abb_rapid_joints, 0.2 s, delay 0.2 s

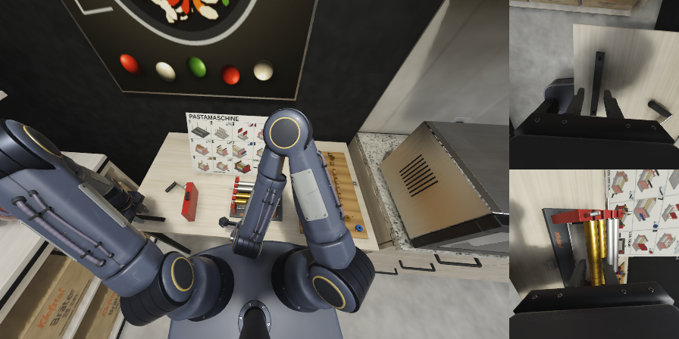R joints -34 64 30 139 -107 86 76, 316 -14 955, 76 -11 -65, 64 -9 76, 29. L joints 19 30 -30 112 1 27 36, 323 452 896, 0 0 -100, 99 -16 0, 36. Torso joints 593. Base. Head -3 55. Camera 45 -2 1596, 57 -4 -82, -6 -100 0
T_ROB_R: MoveAbsJ [-34.0,63.7,30.2,138.5,-107.3,86.4,75.6], vmax, fine, tool0;
T_ROB_R: g_MoveTo 29.2;
T_ROB_L: MoveAbsJ [18.7,30.4,-30.4,112.4,0.9,26.7,36.4], vmax, fine, tool0;
T_ROB_L: g_MoveTo 36.3;
Set_torso [592.7];
Set_base [0.0,0.0,0.0];
Set_head [-3.4,54.9];

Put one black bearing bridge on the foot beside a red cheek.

T_ROB_R: MoveAbsJ [-23.7,50.5,36.5,137.5,-100.2,80.7,70.3], vmax, fine, tool0;
T_ROB_L: MoveAbsJ [18.6,30.3,-30.4,112.4,0.9,26.9,36.5], vmax, fine, tool0;
Set_torso [591.9];
Set_base [-0.1,-0.1,0.0];
Set_head [-3.3,54.9];
